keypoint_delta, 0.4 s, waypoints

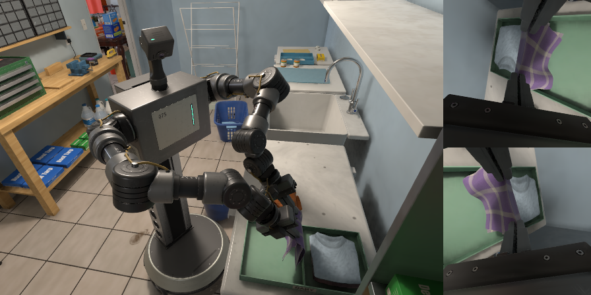R 190 684 488, 64 77 8, 77 -62 -16, 3. L 208 684 577, 55 77 -33, -77 62 16, 2. Base. Camera 1713, -3 58 81, 100 4 0

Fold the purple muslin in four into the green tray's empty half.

R561507489496503501503497500 L562505488503498500496504502 B500500500
